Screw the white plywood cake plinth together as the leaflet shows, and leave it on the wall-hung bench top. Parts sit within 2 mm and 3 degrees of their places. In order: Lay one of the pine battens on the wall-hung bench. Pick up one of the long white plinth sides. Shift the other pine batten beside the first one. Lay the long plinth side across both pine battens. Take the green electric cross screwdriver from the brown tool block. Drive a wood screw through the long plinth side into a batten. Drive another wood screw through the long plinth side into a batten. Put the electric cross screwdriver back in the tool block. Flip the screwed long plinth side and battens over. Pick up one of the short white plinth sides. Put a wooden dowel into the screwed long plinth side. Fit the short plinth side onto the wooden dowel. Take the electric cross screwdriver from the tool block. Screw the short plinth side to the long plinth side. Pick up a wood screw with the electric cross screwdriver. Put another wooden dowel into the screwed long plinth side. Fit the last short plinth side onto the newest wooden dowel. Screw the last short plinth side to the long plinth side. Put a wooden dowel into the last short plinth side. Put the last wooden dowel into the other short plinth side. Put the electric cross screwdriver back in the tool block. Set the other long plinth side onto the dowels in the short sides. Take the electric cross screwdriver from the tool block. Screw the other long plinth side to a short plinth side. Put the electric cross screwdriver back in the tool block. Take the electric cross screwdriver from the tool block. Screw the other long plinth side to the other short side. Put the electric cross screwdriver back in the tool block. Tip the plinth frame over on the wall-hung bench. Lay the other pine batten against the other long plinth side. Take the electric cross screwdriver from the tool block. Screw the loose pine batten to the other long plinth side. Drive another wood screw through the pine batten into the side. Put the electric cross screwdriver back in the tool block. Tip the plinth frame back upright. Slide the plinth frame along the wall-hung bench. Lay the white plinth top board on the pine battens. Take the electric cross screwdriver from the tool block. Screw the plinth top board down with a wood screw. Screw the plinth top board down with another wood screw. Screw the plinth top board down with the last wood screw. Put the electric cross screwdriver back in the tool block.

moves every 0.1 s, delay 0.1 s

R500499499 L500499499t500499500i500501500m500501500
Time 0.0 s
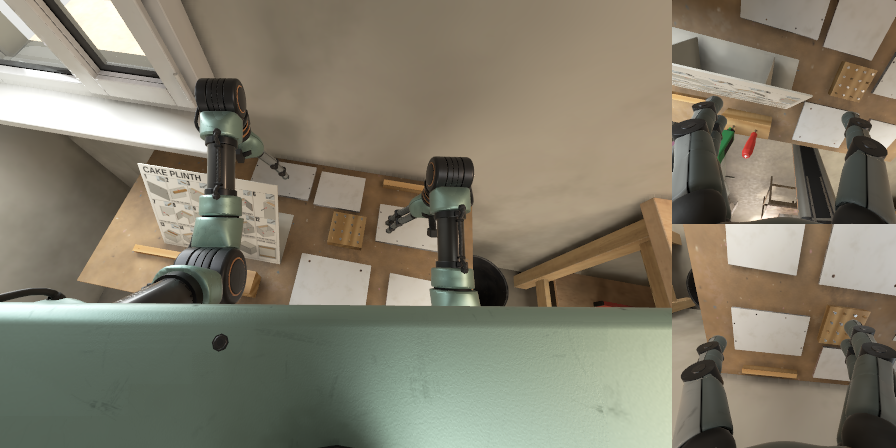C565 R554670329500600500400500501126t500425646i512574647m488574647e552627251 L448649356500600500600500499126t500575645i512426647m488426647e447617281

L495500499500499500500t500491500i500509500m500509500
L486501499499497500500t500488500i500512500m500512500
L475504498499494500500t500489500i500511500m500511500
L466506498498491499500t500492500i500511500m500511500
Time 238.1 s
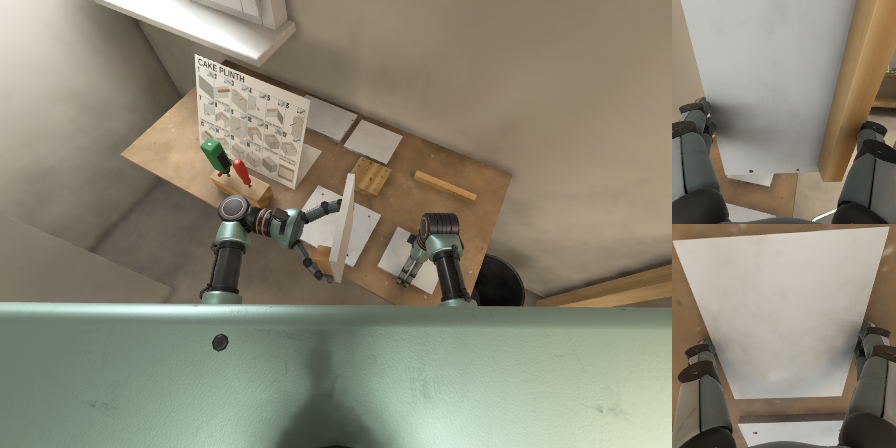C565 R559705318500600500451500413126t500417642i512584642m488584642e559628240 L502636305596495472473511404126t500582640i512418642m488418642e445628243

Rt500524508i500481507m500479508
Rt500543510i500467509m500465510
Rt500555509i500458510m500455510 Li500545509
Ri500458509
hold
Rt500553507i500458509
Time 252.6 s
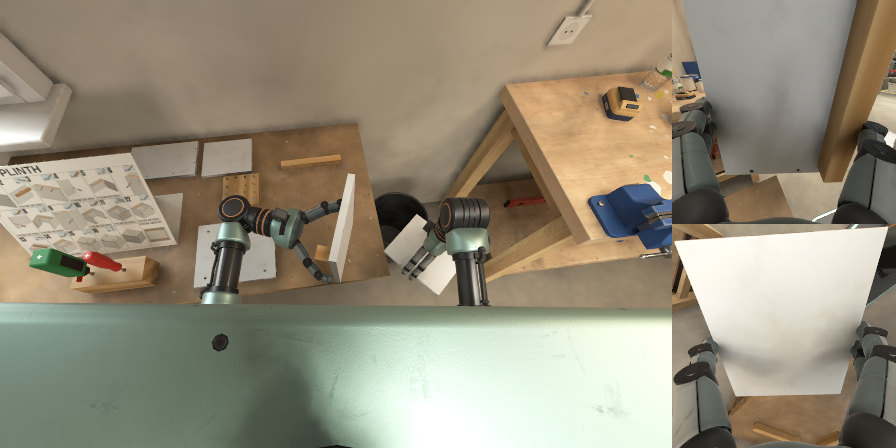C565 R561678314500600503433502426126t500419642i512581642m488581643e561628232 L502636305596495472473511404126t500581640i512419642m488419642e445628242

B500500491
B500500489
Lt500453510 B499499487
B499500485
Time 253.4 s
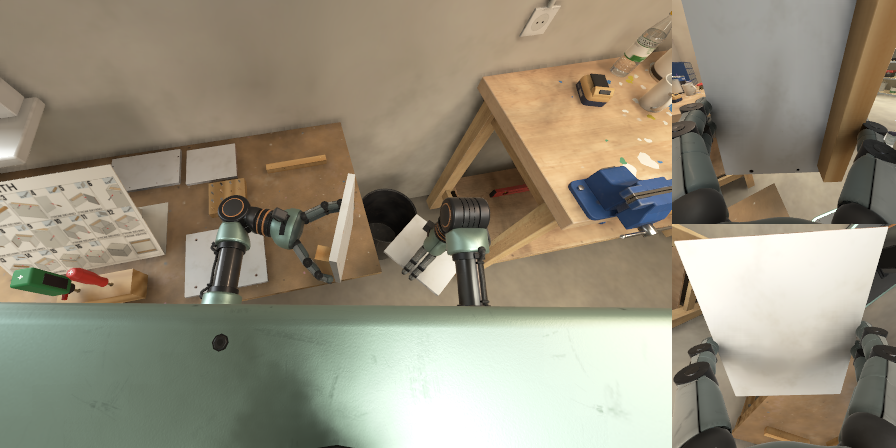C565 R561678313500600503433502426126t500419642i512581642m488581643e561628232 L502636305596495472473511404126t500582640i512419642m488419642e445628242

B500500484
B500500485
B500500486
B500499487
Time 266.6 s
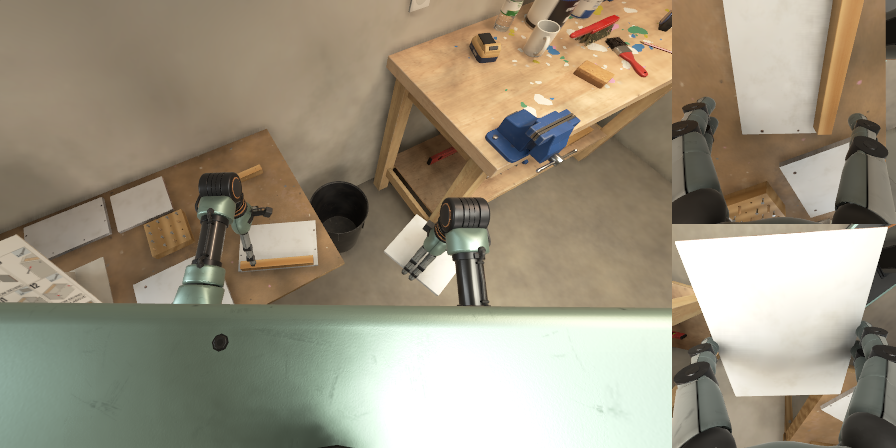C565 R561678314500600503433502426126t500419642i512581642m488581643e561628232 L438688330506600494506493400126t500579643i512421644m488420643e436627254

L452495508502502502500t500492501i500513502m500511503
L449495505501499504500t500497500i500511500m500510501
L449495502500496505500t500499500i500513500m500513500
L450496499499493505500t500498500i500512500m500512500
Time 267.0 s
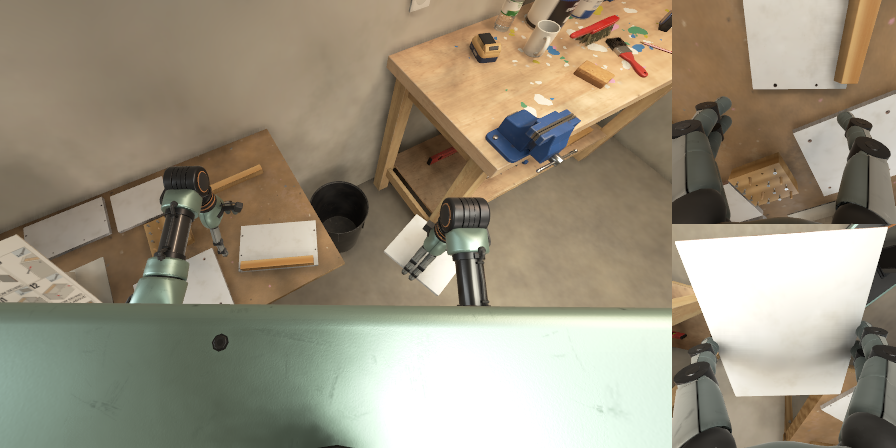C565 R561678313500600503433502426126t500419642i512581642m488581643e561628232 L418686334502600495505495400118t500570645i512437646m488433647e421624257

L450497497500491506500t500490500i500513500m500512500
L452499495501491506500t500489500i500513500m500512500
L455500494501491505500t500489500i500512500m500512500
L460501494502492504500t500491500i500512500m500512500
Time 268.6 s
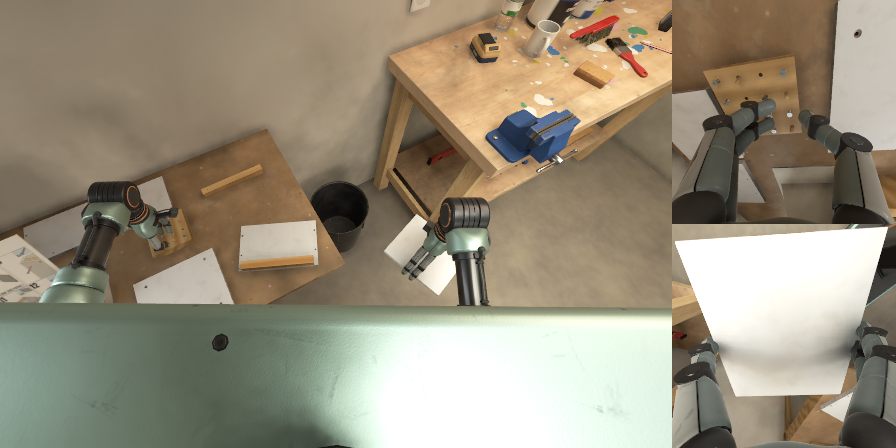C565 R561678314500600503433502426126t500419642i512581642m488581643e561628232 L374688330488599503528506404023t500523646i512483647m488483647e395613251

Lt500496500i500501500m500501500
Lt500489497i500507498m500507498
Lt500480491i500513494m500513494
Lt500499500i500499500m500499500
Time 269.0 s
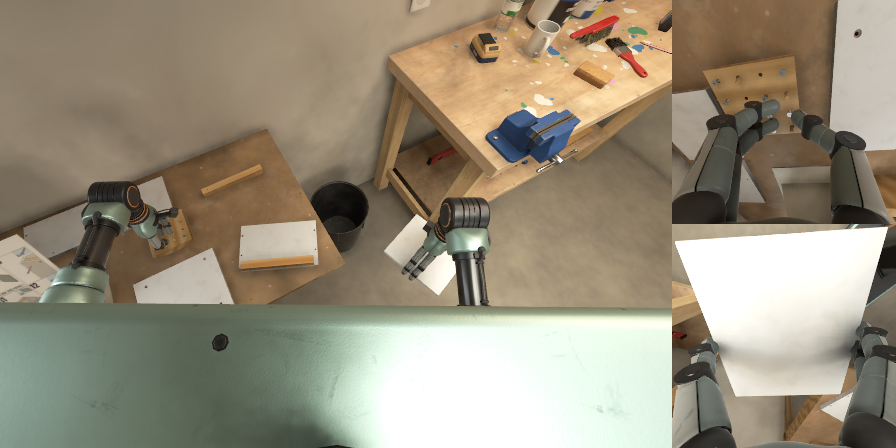C565 R561678314500600503433502426126t500419642i512581642m488581643e561628232 L374688330488599503528506404009t500514644i512489645m488488645e395613251

Lt500507503i500493502m500493502
Li500489504
L501498499
Lt500502501
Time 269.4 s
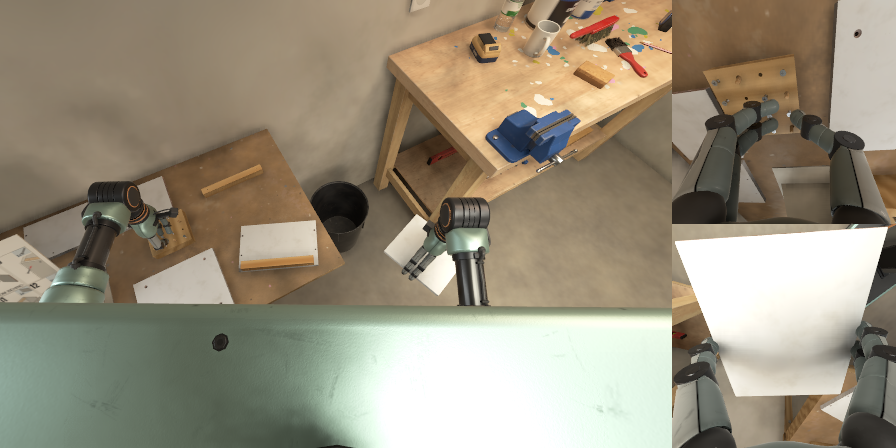C565 R561678314500600503433502426126t500419642i512581642m488581643e561628232 L374688330488599503528506404014t500516645i512486646m488485646e395613251

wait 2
L501501499
L501504499
L502507499
L502508499
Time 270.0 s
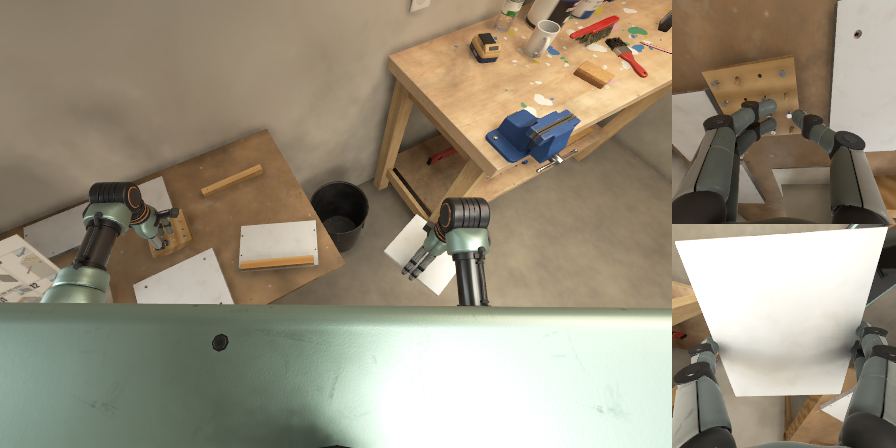C565 R561678314500600503433502426126t500419642i512581642m488581643e561628232 L375690330488599503528506404016t500517645i512484646m488484646e396613252

L502508499
L501508499
L501506499
L501505499
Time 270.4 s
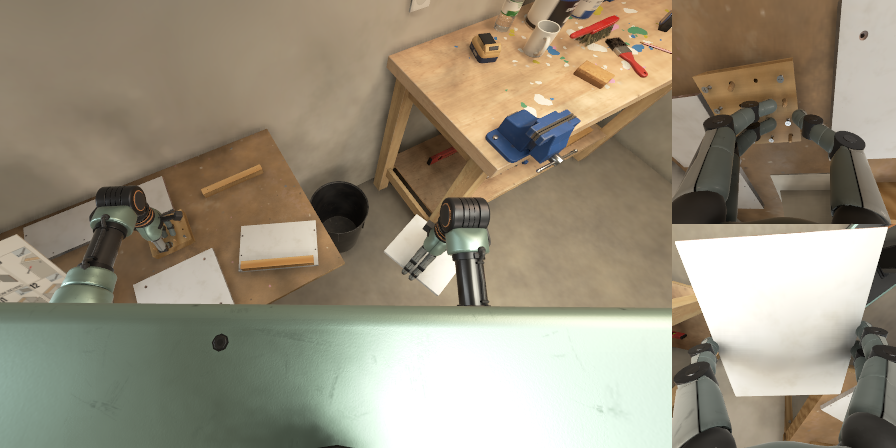C565 R561678314500600503433502426126t500419642i512581642m488581643e561628232 L375694330488599503529506404016t500517645i512484646m488484646e398615252

L501503499
L501501499
L500500499
hold
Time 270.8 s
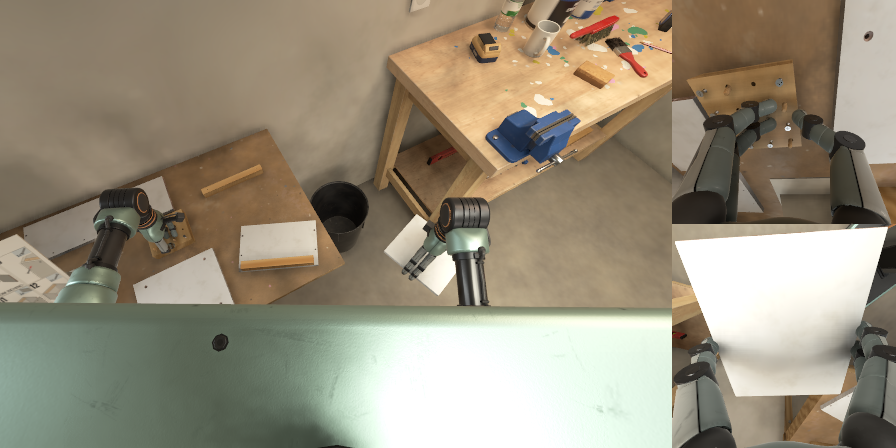C565 R561678314500600503433502426126t500419642i512581642m488581643e561628232 L375695330488599503528506404016t500517645i512484646m488484646e398615253

hold
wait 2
L500500499
L500501499
L500501499
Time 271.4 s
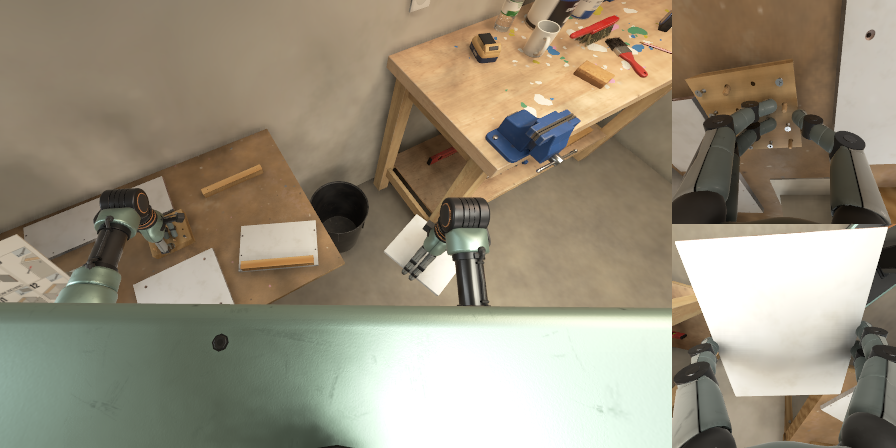C565 R561678314500600503433502426126t500419642i512581642m488581643e561628232 L375696330488599503528506404016t500517645i512484646m488484646e398615253

hold
L500500499
hold
L501500499
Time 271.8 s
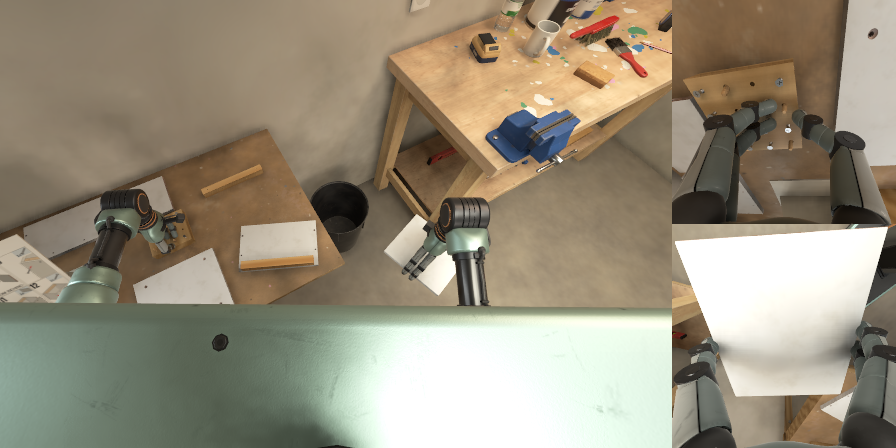C565 R561678314500600503433502426126t500419642i512581642m488581643e561628232 L375696330488599503528506404016t500517645i512484646m488484646e399615253

hold
hold
hold
hold
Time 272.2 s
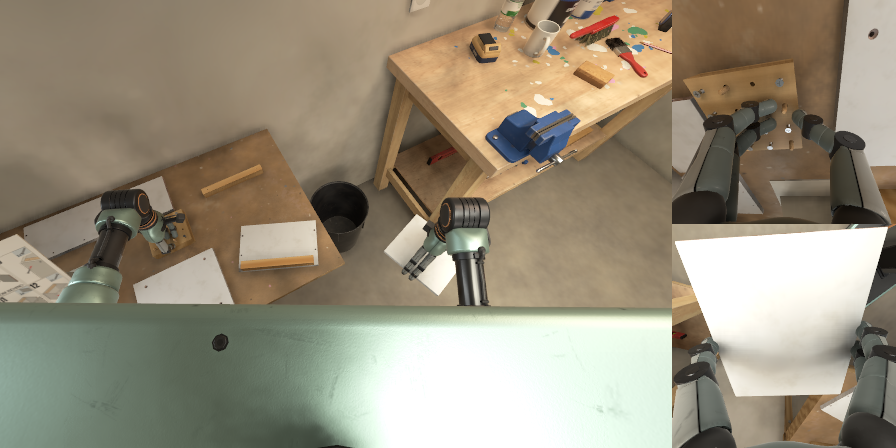C565 R561678314500600503433502426126t500419642i512581642m488581643e561628232 L375696330488599503528507404016t500517645i512484646m488484646e399615253

hold
L500499499i500499501
hold
hold
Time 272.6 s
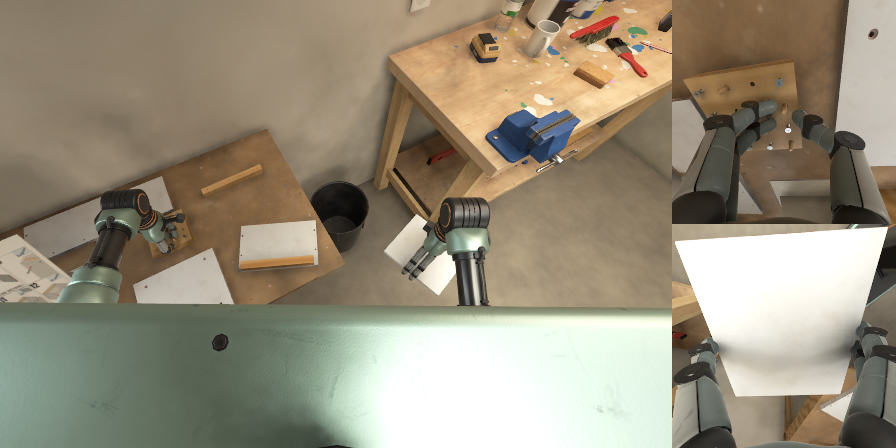C565 R561678314500600503433502426126t500419642i512581642m488581643e561628232 L375696330488599503528506404016t500517645i512484646m488484646e399615253

hold
hold
hold
Lt500495500i500505500m500504500
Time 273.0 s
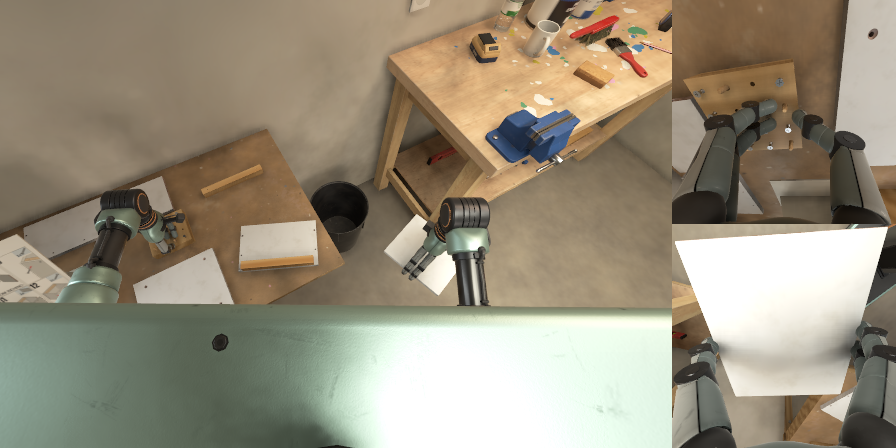C565 R561678314500600503433502426126t500419642i512581642m488581643e561628232 L375696330488599503528506404016t500518645i512484647m488484646e398615253

hold
Lt500499500m500504500
Li500505500m500504500
Li500505500m500504500
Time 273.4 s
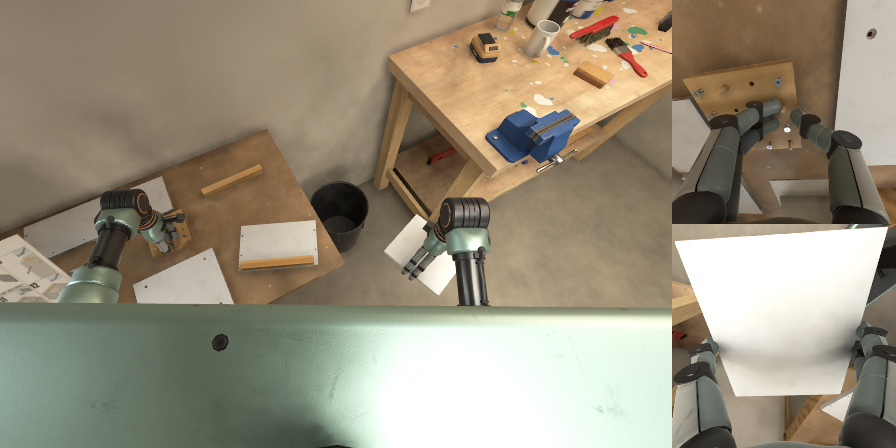C565 R561678314500600503433502426126t500419642i512581642m488581643e561628233 L375696330488599503529506404010t500516646i512489647m488488646e398615254

Li500505500m500504500
Li500505500m500504501
Li500505500m500504501
Lt500498499i500501500m500501500
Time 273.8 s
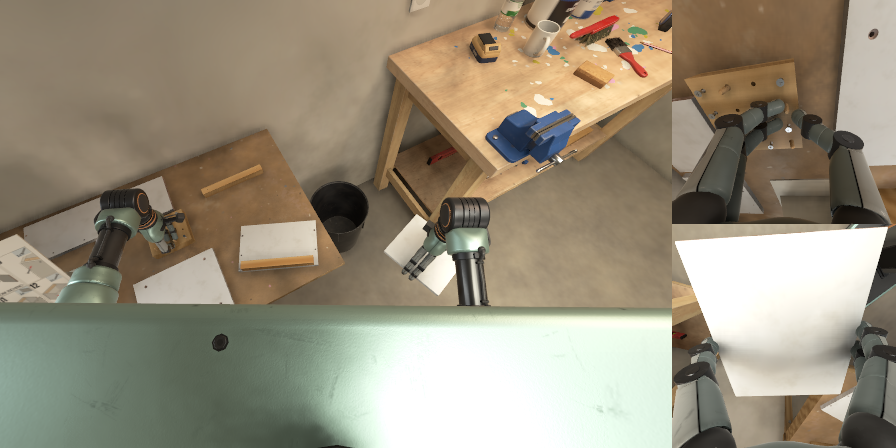C565 R561678314500600503433502426126t500419642i512581642m488581643e561628232 L375696330488599503529507404007t500517646i512493647m488492647e398615253

Lt500494498i500503498m500503498
Lt500493498i500504498m500503498
hold
hold
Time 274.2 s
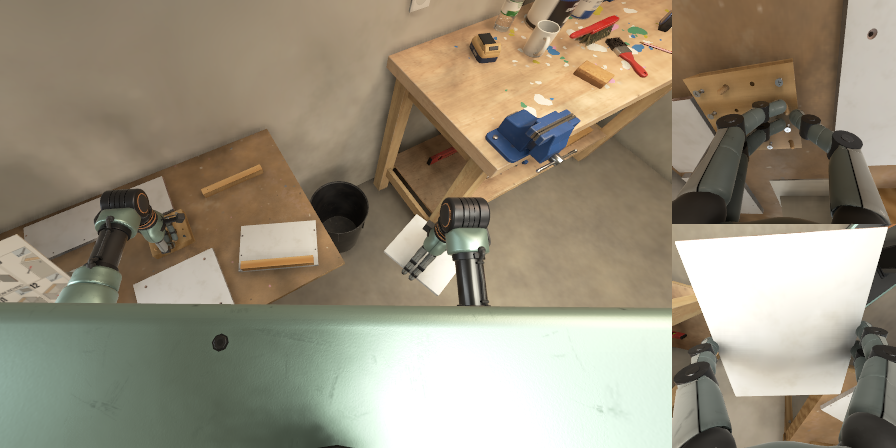C565 R561678314500600503433502426126t500419642i512581642m488581643e561628233 L375696330488599503529506404002t500514645i512494646m488495646e398615254

hold
Lt500499500
Lt500498500
hold
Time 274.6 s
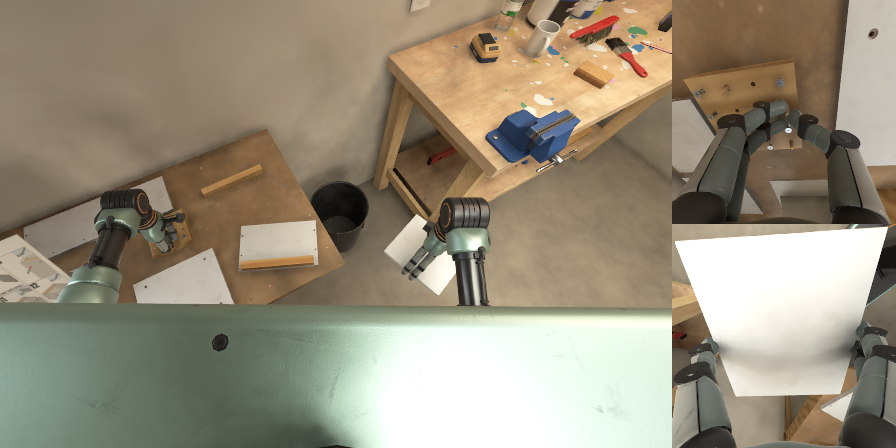C565 R561678314500600503433502426126t500419642i512581642m488581643e561628232 L375696330488599503528506404000t500512645i512495646m488496645e398615253

Lt500497499i500503499
Li500504499m500501500
L501499499
L501496499
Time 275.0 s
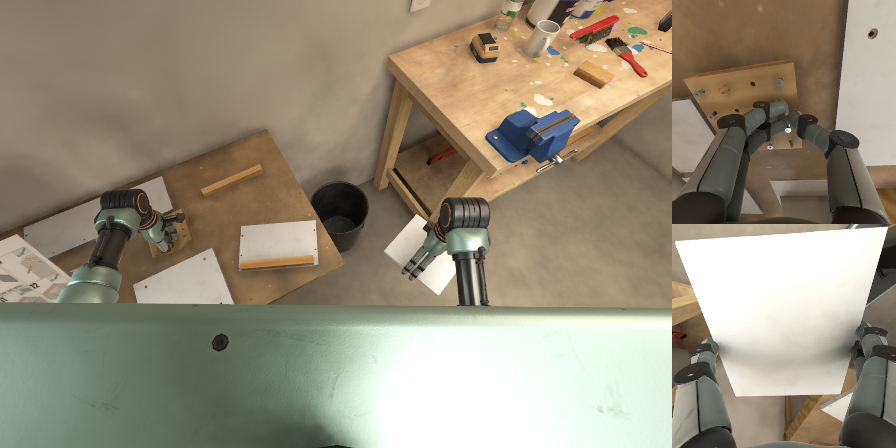C565 R561678314500600503433502426126t500419642i512581642m488581643e561628232 L375696330488599503528506404000t500511645i512495646m488497645e398615253

L500492499t500499500i500503499m500499500
L500486499
L501482499
L501482499
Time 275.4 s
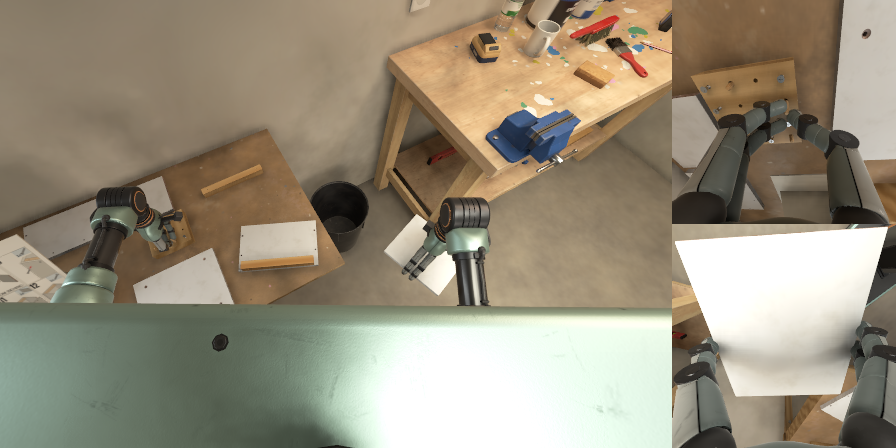C565 R561678313500600503433502426126t500419642i512581642m488581643e561628232 L375692329488599503528506404000t500512645i512495647m488496645e397614252

L500485499
L500488499
L501492499
L501495499
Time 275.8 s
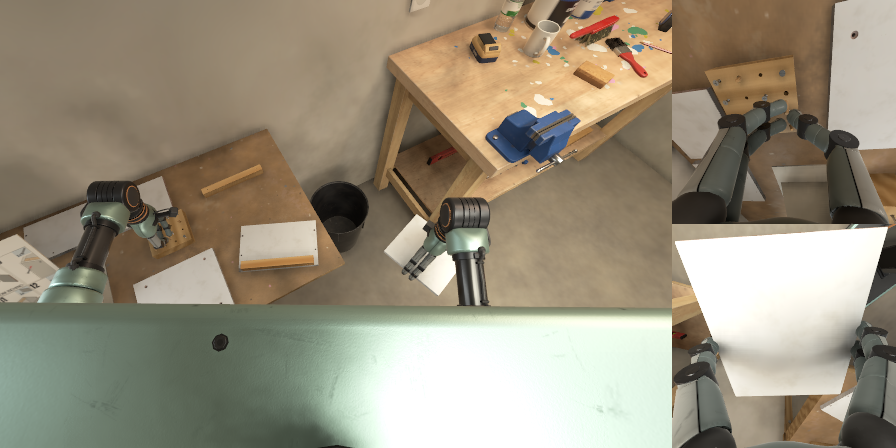C565 R561678314500600503433502426126t500419642i512581642m488581643e561628232 L375687329488599503528507404000t500512645i512495647m488496645e394613251

hold
hold
L509500501
L519501502500501500500
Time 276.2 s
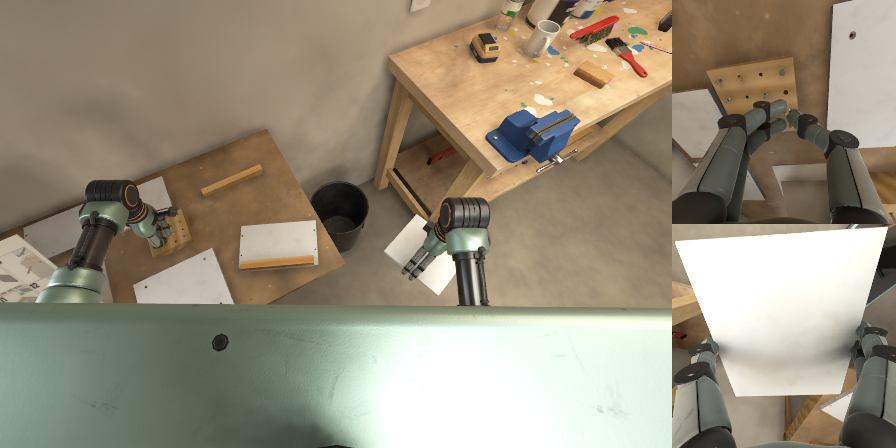C565 R561678314500600503433502426126t500419642i512581642m488581643e561628232 L375686329488599503528506404000t500512645i512495647m488496645e394612250

L531502503501503500500
L540503504500504500500
L548504505500504500500
Rt500541509i500468509 L553505507500504500500
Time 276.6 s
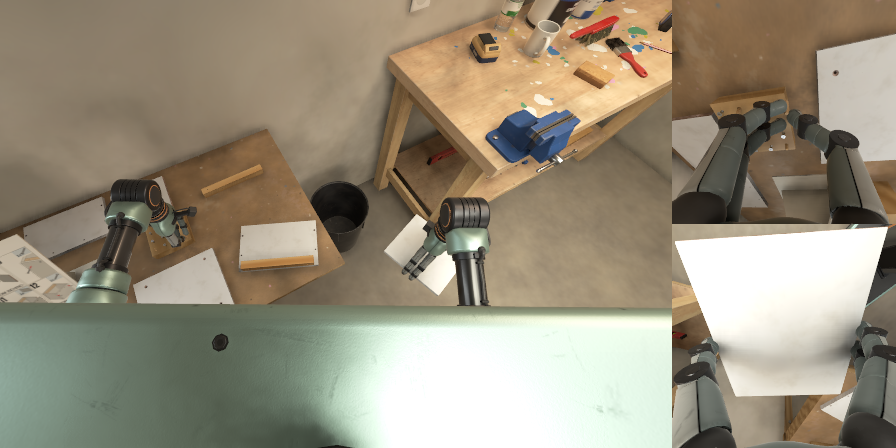C565 R561678314500600503433502426126t500419642i512581642m488581643e561628232 L392688332489599504524507403000t500512645i512495647m488496645e405619251

L553505506500504500500
L549505506500504500500
L545505505500504500500
L539504504500503500500
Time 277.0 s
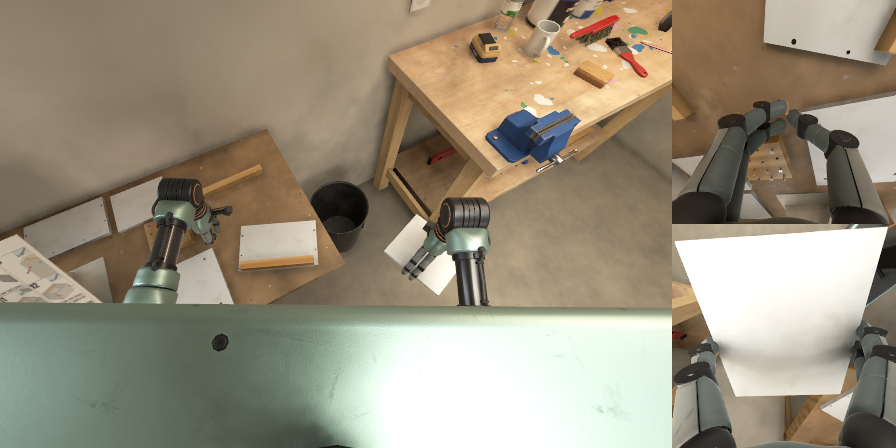C565 R561678314500600503433502426126t500419642i512581642m488581643e561628232 L410691334489599504519506402000t500512645i512495647m488496645e418624252

L534503504500502500500
L529502503500502500500
L524502502500502500500
L519502501501502500500
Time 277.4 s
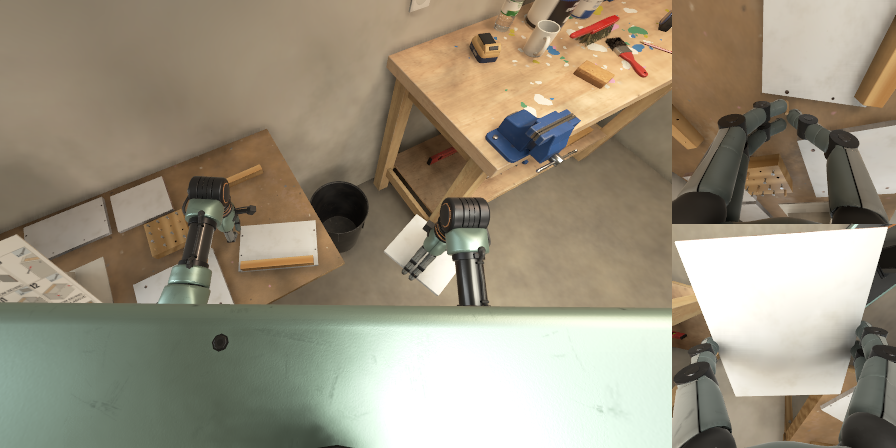C565 R561678313500600503433502426126t500419642i512581642m488581643e561628232 L424692336489599505515506401000t500512645i512495647m488496645e430626254

L513501501
L509500500
hold
hold
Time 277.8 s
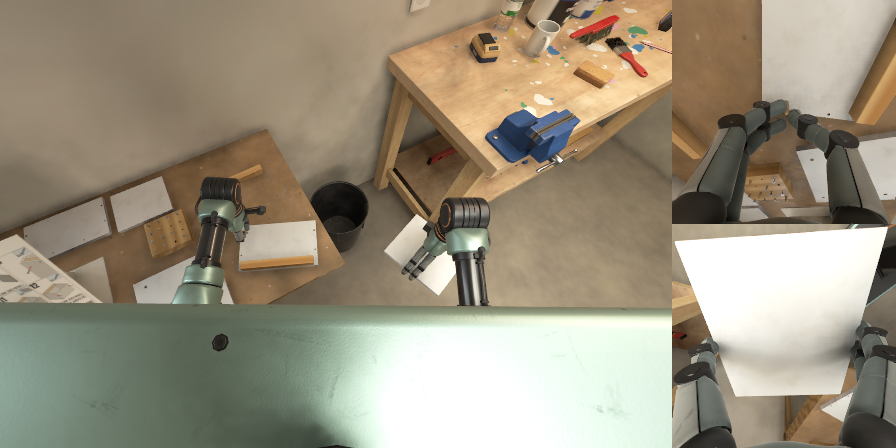C565 R561678313500600503433502426126t500419642i512581642m488581643e561628232 L429693337489599505514507401000t500512645i512495647m488496645e436627254

hold
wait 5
L499499499
hold
hold
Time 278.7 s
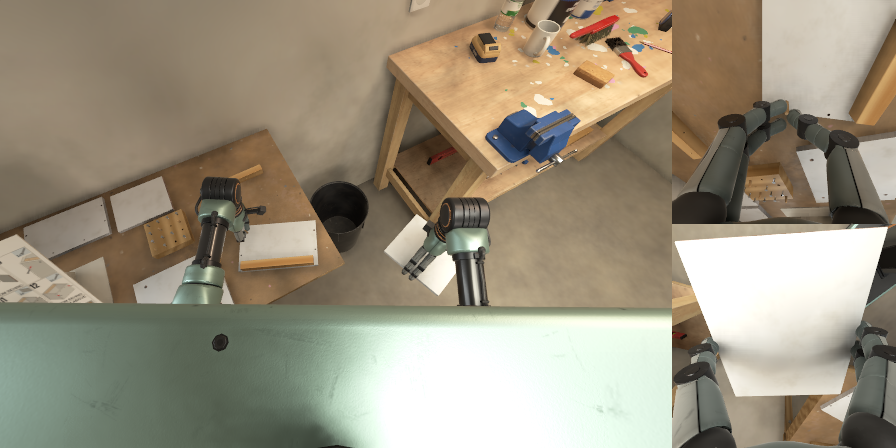C565 R561678313500600503433502426126t500419642i512581642m488581643e561628232 L429693337489599506514507401000t500512645i512495647m488496645e436627254

hold
L499500499499501501500
L497501499
L496502499498500502500
L494503499497500504500
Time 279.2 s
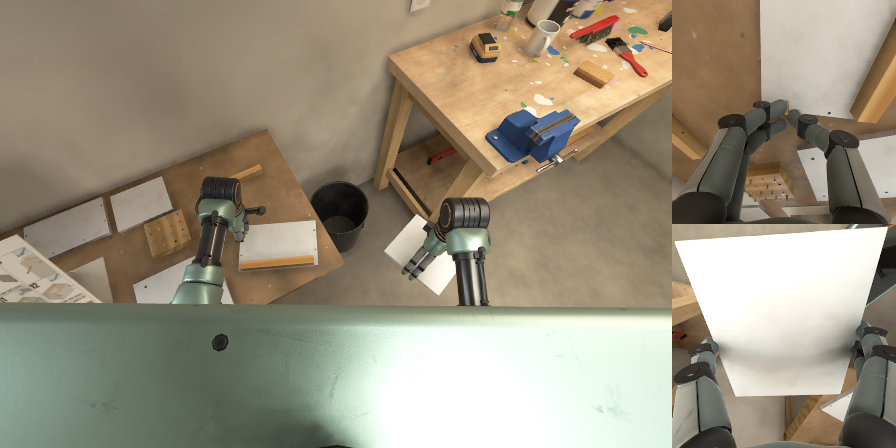C565 R561678314500600503433502426126t500419642i512581642m488581643e561628232 L428693337488599504513506401000t500512645i512495647m488496645e436627255

L494503500497500505500
L493503499497500505500
L493504499497500504500
L495504499498500503500
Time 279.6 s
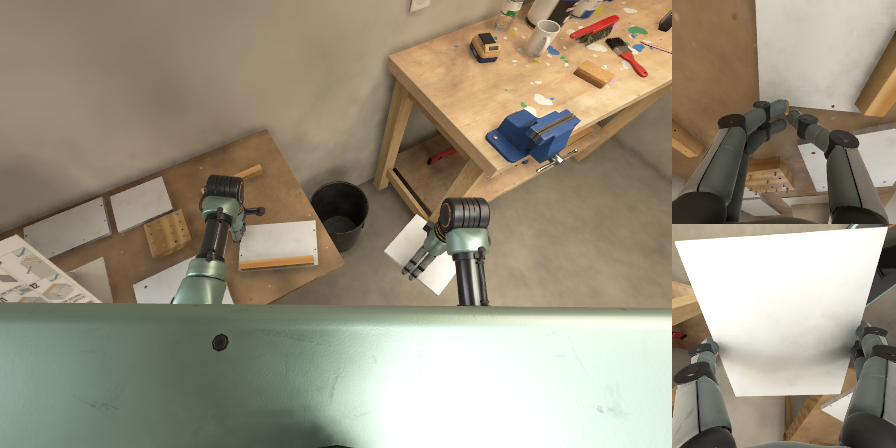C565 R561678313500600503433502426126t500419642i512581642m488581643e561628232 L425695337481598500513502401000t500512645i512495647m488496645e437626258

L497504499499500502500
L499503499
hold
L500500499
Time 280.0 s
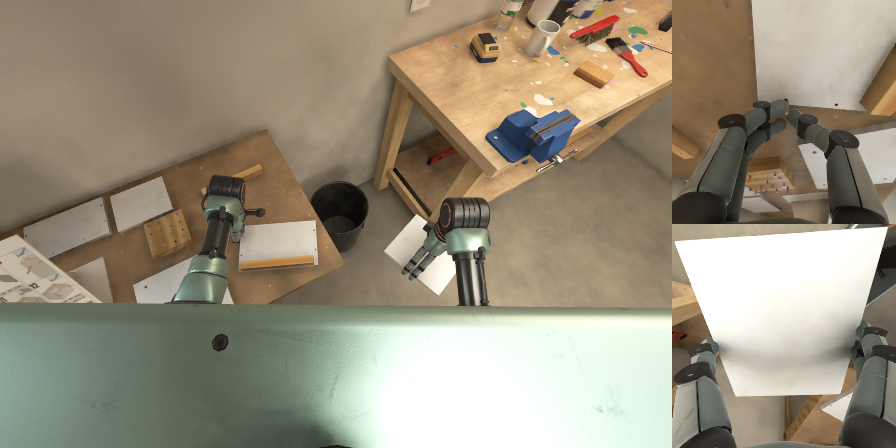C565 R561678313500600503433502426126t500419642i512581642m488581643e561628232 L424697337479598498513501401000t500512645i512495647m488496645e437626259

L499500499
L499501499
hold
L499500499
L499500499
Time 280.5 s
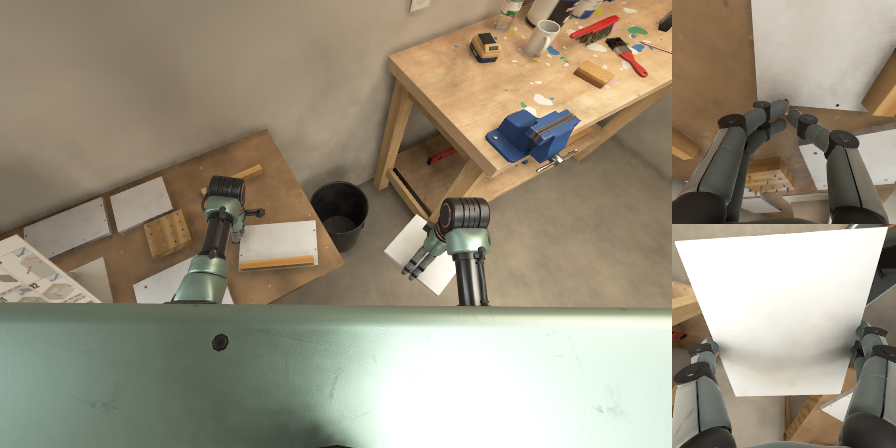C565 R561678313500600503433502426126t500419642i512581642m488581643e561628232 L424698337479598498513501401000t500512645i512495647m488496645e437626259

L500501499
L500501499
hold
L500501499
